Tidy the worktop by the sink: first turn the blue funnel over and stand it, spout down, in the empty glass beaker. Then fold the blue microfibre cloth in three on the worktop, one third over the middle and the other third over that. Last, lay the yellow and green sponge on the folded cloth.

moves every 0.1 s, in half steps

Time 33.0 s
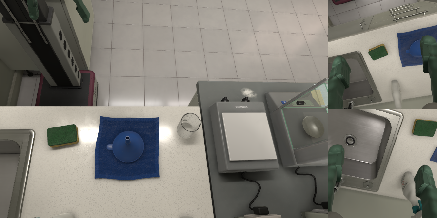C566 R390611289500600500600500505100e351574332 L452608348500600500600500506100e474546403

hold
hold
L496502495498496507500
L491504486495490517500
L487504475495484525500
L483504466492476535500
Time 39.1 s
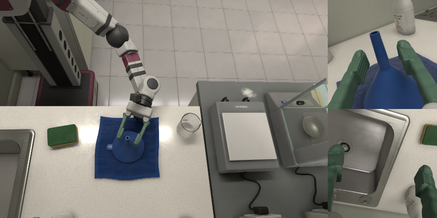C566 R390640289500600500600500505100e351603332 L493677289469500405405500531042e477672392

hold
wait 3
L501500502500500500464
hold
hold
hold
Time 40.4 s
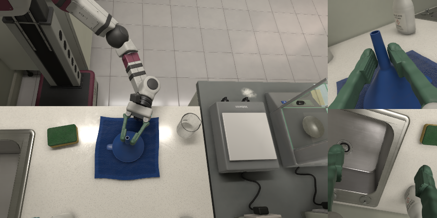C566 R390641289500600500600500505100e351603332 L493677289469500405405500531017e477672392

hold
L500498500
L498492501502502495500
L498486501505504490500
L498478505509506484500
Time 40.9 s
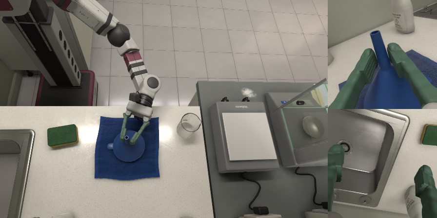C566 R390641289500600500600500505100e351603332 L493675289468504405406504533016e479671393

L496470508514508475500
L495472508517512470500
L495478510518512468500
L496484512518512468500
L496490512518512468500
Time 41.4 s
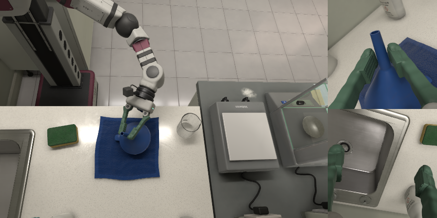C566 R390641289500600500600500505100e351603332 L492670292463529412414524544016e487659395

L496492512519512470500
L495496515519512470500
L494500517518512468500
L494502517518512468500
L494506519520512467500
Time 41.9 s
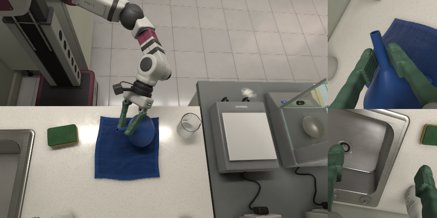C566 R390641289500600500600500505100e351603332 L491669296467554423429539558016e491649395

L496508518520512467500
L496510518519512470500
L494514519519512470500
L494516519518512468500
L496518518518512468500
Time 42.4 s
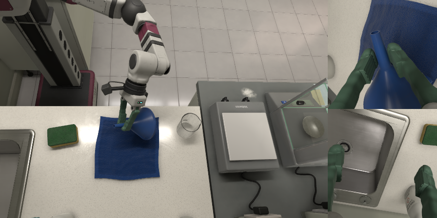C566 R390641289500600500600500505100e351603332 L490673301479575437450547572016e493643394

L496520518520512469500
L496522518520512469500
L497526516518512468500
L497528516518512468500
L497528516519510470500
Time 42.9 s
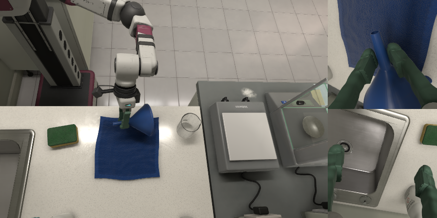C566 R390641289500600500600500505100e351603332 L489680306498588453473545585016e492643391

L497530514519510470500
L498532511518512468500
L500532511520512467500
L502530510520512467500
L501530508519510470500
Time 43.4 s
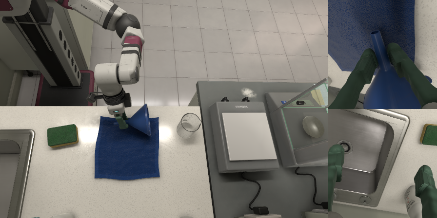C566 R390641289500600500600500505100e351603332 L489689309522592468495534594016e488651385

L500530506516510473500
L500528504513508478500
L501522504510504486500
L501514502504502492510
L500506500501502497508
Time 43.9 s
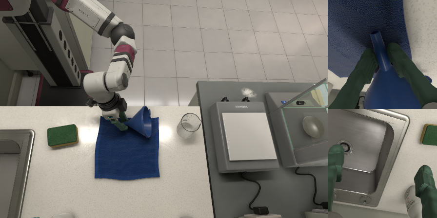C566 R390641289500600500600500505100e351603332 L489695310534590474504526596016e484658381

L500502500500500500500
hold
hold
hold
hold
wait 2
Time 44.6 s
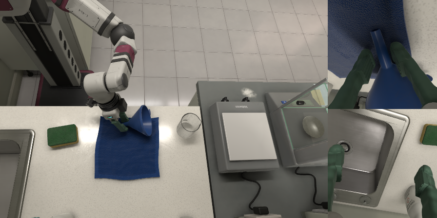C566 R390641289500600500600500505100e351603332 L489695310534591474504526596024e484658381

L498488505500498504508
L495474510499494509500
L496462512497488516500
L497456516496484525500
L501454519498480529500
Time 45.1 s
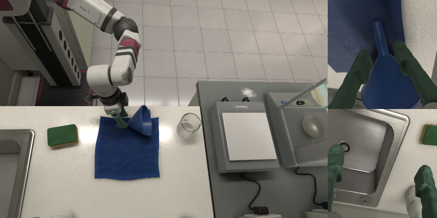C566 R389641289500600500600500505100e351603332 L489688312525594475493528596032e488651383

L505454519496480529500
L511456517496480529500
L513460519497480531500
L516462520497480531500
L520464520496480529500
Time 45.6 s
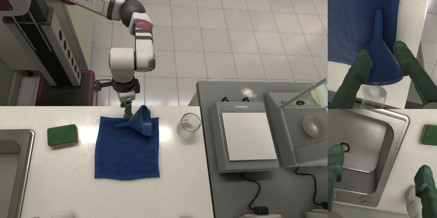C566 R390641289500600500600500505100e351603332 L492676317502597474466525591032e493638389

L522468520496480529500
L522472520496480529500
L521478518496480529500
L523482517496480529500
L525488514496480529500
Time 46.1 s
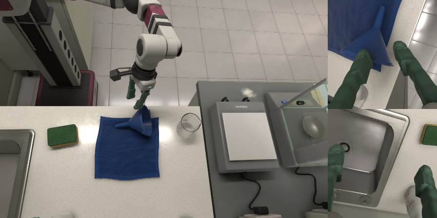C566 R390641289500600500600500505100e351603332 L498669323481593469444515581032e495630396

L525492514496480529500
L522498513496478529500
L519504512498478529500
L517508511498480529500
L515512507496480529500
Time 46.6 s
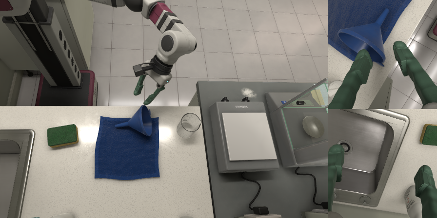C566 R390640289500600500600500505100e351603332 L504668326464585461428501569032e495631399

L513516506496480529500
L510518503496480529500
L504518500498480529500
L502516499497482527500
L499514498496486518500
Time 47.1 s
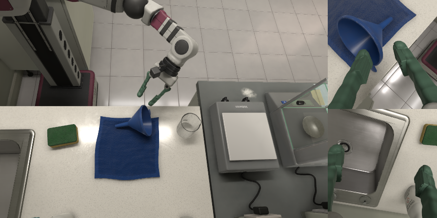C566 R390641289500600500600500505100e351603332 L507673327450570449418480554032e494639398

L499510498498492511500
L499504498500496506500
hold
hold
hold
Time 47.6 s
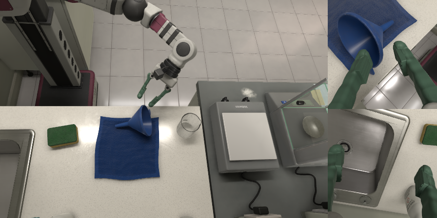C566 R390641289500600500600500505100e351603332 L506675326448566447417475550032e494641398

L493506494499502498494
L486516484
L478524476500504500500
L475526473
L482522479500502500500
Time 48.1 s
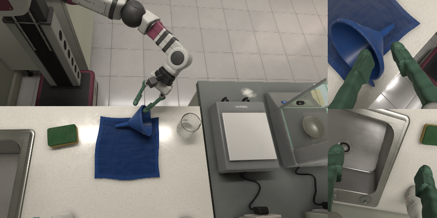C566 R390641289500600500600500505100e351603332 L502680321446566448419476553026e492645395

L487514488
L494506496
hold
hold
L500500500500500500474
hold
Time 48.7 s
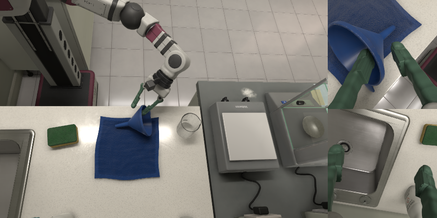C566 R390641289500600500600500505100e351603332 L501681320446567448419476553026e492647394

hold
hold
hold
hold
hold
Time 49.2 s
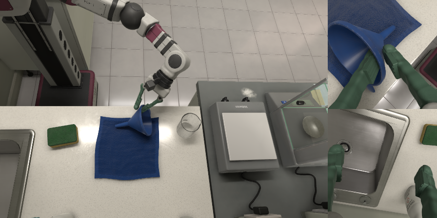C566 R390641289500600500600500505100e351603332 L501681320446567448419476553004e492647394

hold
hold
hold
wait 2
L503488501500500496500
L507472502500500489500
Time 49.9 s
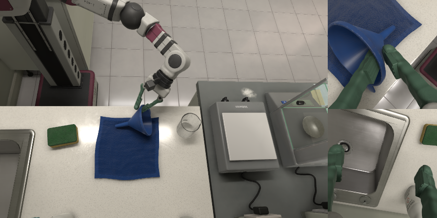C566 R390641289500600500600500505100e351603332 L501680320447567448418477553003e492646394

L515456501501502478500
L523446500502502471500
L532444499503502467500
L540446498502502465500
L548450497504502464500
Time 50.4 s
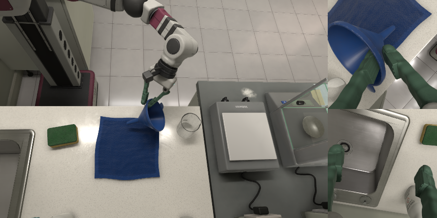C566 R390640289500600500600500505100e351603332 L508667320466580450416498554003e495633396

L552452498504502464500
L554454497503502463500
L556456496503502463500
L556458496501502463500
L556464496501502463500
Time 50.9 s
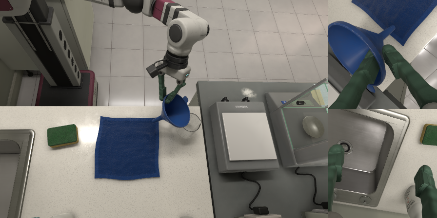C566 R390641289500600500600500505100e351603332 L524655319494588453421525556003e495624391

L556468496503502463500
L552472498503500463500
L546478498503500463500
L538484499502502465500
L529490498502502465500
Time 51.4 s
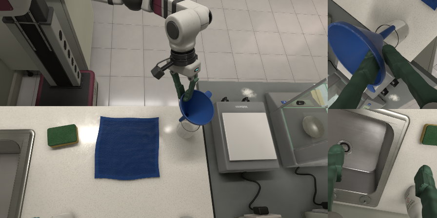C566 R390641289500600500600500505100e351603332 L537648318524586455435548558003e494620390

L523496498503502467500
L513498500502502476500
L506500500501502485500
L503500501
hold
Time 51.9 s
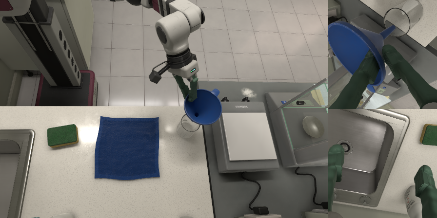C566 R390641289500600500600500505100e351603332 L541648318540581456446559560003e495619394

hold
L499512498
L497530499
L497552499
L497568499
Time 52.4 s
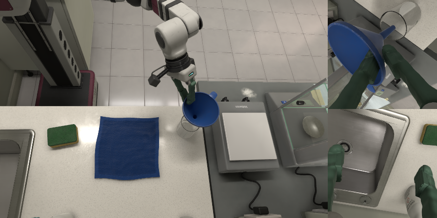C566 R390641289500600500600500505100e351603332 L540652318540581456446559560003e495622395

L499572498
L499568498
L497552499
L498534501
L498520501
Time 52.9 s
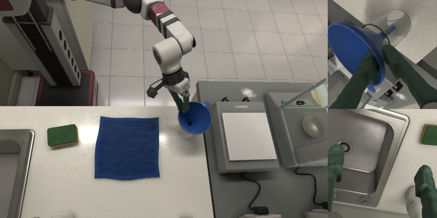C566 R390641289500600500600500505100e351603332 L540670317539581456446559560003e495630396

L498510501499500498516
L498504501
hold
hold
hold
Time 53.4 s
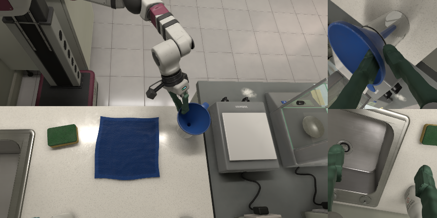C566 R390641289500600500600500505100e351603332 L540672317540580456446560560009e495631396

hold
hold
hold
L500500500
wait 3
L494488507
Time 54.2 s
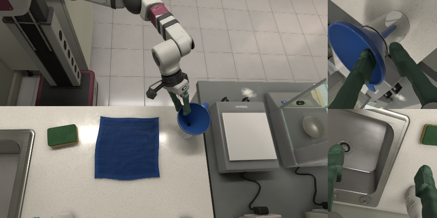C566 R390641289500600500600500505100e351603332 L540671317540580456446559560022e495631396

L488476513499498503506
L482468515496494508500
L477464513492490514500
L477468500489486521500
L475478486484482527500
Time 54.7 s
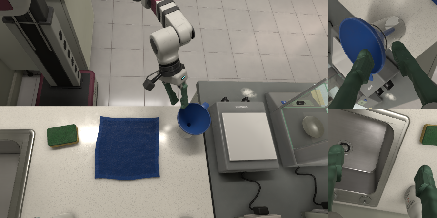C566 R389640290500600500600500505100e351603332 L535663319534582454434556550028e495622400

L474486471483482528500
L472494464483480528500
L469502456483480528500
L467512452483480530500
L469526450485480529500
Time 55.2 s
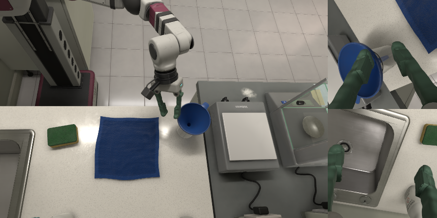C566 R390640289500600500600500505100e351603332 L527664308521581446413541528028e495629394

L468540448484480527500
L472554447483480528500
L475564450483480528500
L481568456483480528500
L488568462483480528500
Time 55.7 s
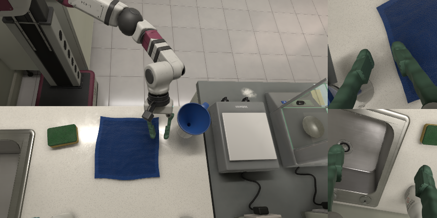C566 R390641289500600500600500505100e351603332 L520678296512577438402521507028e491643384

L493560470484480525500
L501548478485482523500
L503530486488486519500
L504516494492492512500
L502506499496496506500
